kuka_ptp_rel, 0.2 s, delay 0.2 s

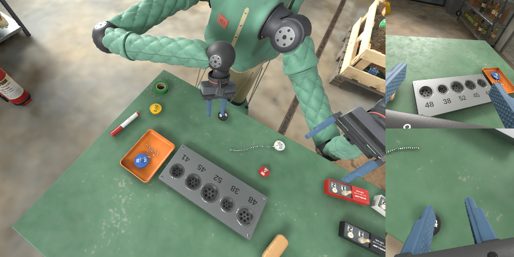R joints 84 7 -73 117 -106 94 53, 537 255 967, 22 30 -93, 81 -59 0, 40. L joints 16 54 43 130 -102 88 10, 551 575 1169, 91 -25 -33, -24 -97 6, 110. Torso joints 510. Camera 902 434 1590, -37 -27 -89, -69 72 7

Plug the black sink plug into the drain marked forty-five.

R: PTP_REL {A1 -0.68, A2 -0.53, A3 -1.12, A4 1.19, A5 -1.15, A6 -0.12, A7 1.65}
